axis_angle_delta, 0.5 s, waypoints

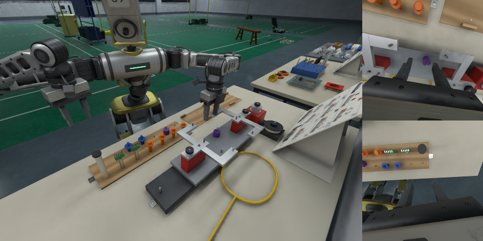R 329 -268 242, 0 0 -100, 42 -91 0, 46. L 414 215 162, 1 0 -100, -24 97 -1, 51. Base. Camera 879 -180 559, -72 38 -58, 47 88 1

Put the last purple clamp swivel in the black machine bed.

right position: 0.0 0.0 0.0
left position: -13.2 -14.6 -4.5; rotation: 0.02 0.05 1.00 10.2
base: 0.0 0.0 0.0
